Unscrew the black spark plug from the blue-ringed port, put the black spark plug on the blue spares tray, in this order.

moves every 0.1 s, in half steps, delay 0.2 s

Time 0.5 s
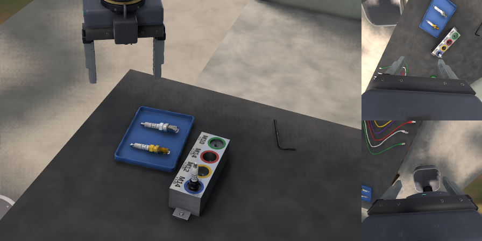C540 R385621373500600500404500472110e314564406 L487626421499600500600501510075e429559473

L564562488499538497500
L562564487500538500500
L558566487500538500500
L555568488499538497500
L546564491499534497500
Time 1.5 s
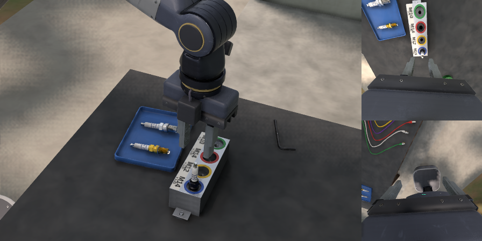C540 R385621373500600500404500472110e314563406 L513654415499600500576500435036e451576459

L497500501500608500500
L499500502500608500500
L499502502500608500500
L496500502500606500500
L496500502500578500500
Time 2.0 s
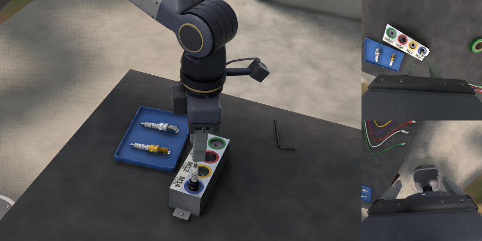C540 R385621373500600500404500472110e314563406 L513654415500600500487500401036e453578462

L497500501498538499500
hold
hold
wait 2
L496500502
L493502503
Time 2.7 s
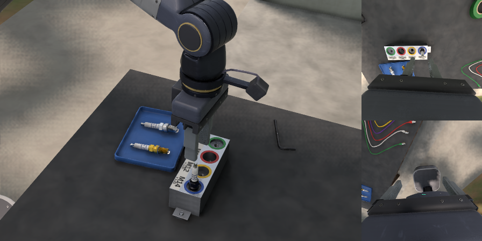C540 R385621373500600500404500472110e314563406 L513654415500600500453500412036e454578463

hold
hold
L499504502500500500494
L498524499
L499550497
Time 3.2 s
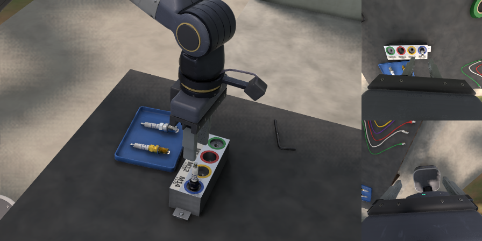C540 R385621373500600500404500472110e314563406 L512654415500600500453500412036e453578463

L499566497501498498500
L498566499
L497562501
L499556502
L499534502
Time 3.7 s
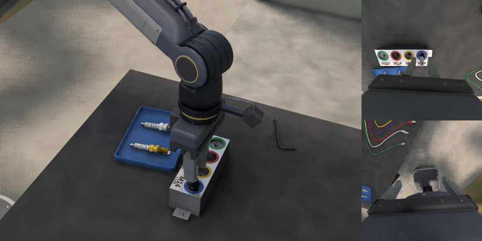C540 R385621373500600500404500472110e314563406 L512670414500600500454500411030e457582461

hold
L496500502
L497500501500500500470
hold
hold
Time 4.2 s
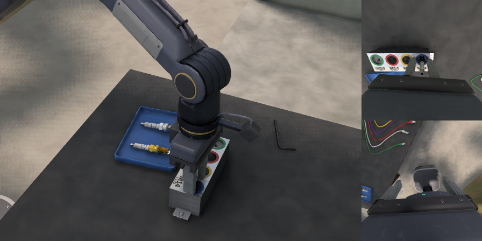C540 R385621373500600500404500472110e314563406 L512674414500600500454500411030e458584461

hold
hold
hold
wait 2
L498500503500454500500
L498500503500408500500
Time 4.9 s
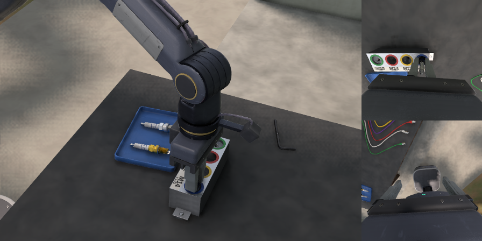C540 R385621373500600500404500472110e314563406 L512674414500600500454500411016e458584461

L499500502500390500500
L499500502500388500500
L499500502500388500500
L499500502500386500500
L499500502500386500500
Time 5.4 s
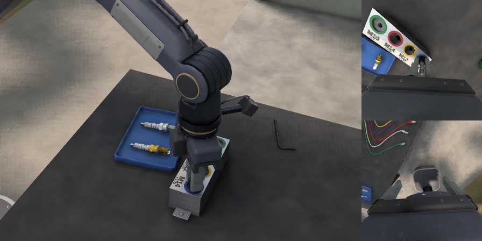C540 R385621373500600500404500472110e314563406 L512674414500600500546500411015e456583457

L499500502500388500500
L499500502500388500500
L499500502500386500500
L499500502500388500500
L499500502502388501500
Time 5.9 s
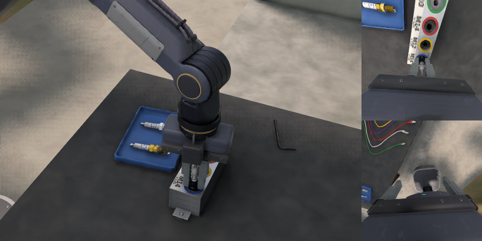C540 R385621373500600500404500472110e314563406 L512674414500600499600500496015e453581452

L499500502502388501500
L499500502500386500500
L499502502501388498500
L499502502500388500500
L499502502500388500500
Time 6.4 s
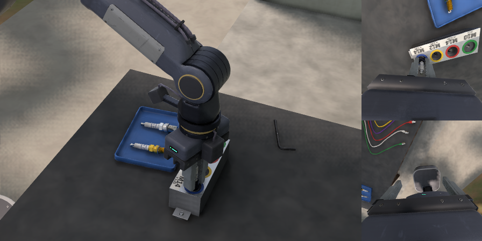C540 R385621373500600500404500472110e314563406 L512674414500600500554500584015e450581446

L499502502500386500500
L499502502500388500500
L499502502500388500500
L499502502500386500500
L499502502500388500500
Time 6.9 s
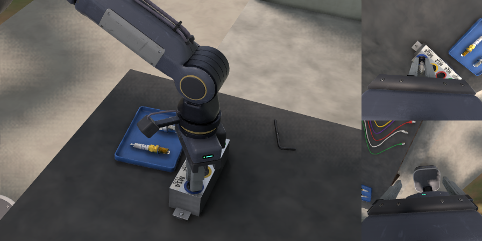C540 R385621373500600500404500472110e314563406 L512674414500600500453500588015e447581440

L499502502500388500500
L499502502500386500500
L499502502502386501500
L499502502502388501500
L499502502500386500500
